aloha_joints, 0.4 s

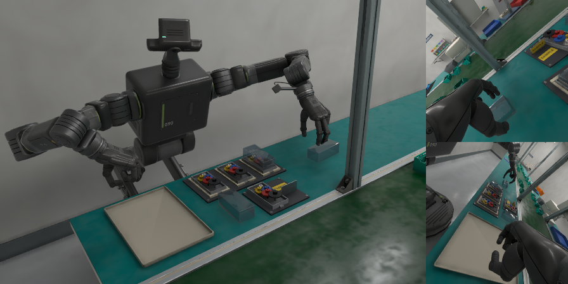R joints 114 72 -74 91 124 -90 -54, 500 -345 121, 0 0 -100, 17 98 0, 7, tips 18 31 107, 18 63 108, 6 43 74, -10 40 66, -21 39 60. L joints 132 73 -100 121 75 -71 49, 532 300 77, 0 0 -100, -100 4 0, 60, tips 15 -9 124, 24 -84 125, 7 -84 125, -10 -40 66, -21 -39 60. Torso joints 90. Base. Camera 1400 -604 661, -78 46 -43, 54 84 -7
[2.310, 1.268, -1.753, 2.105, 1.310, -1.240, 0.847, 0.63, 0.015, -0.009, 0.124, 0.024, -0.084, 0.125, 0.007, -0.084, 0.125, -0.010, -0.040, 0.066, -0.021, -0.039, 0.060, 1.992, 1.253, -1.287, 1.592, 2.157, -1.574, -0.940, 0.07, 0.018, 0.031, 0.107, 0.018, 0.063, 0.108, 0.006, 0.043, 0.074, -0.010, 0.040, 0.066, -0.021, 0.039, 0.060, 0.090, 0.000, 0.000, 0.000]

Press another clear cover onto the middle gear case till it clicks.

[2.273, 1.302, -1.757, 2.043, 1.242, -1.251, 0.891, 0.63, 0.015, -0.009, 0.124, 0.024, -0.084, 0.125, 0.007, -0.084, 0.125, -0.010, -0.041, 0.065, -0.021, -0.039, 0.060, 1.991, 1.253, -1.288, 1.592, 2.158, -1.574, -0.941, 0.07, 0.018, 0.031, 0.107, 0.017, 0.062, 0.108, 0.006, 0.043, 0.074, -0.010, 0.040, 0.065, -0.021, 0.039, 0.060, 0.090, 0.000, 0.000, 0.000]
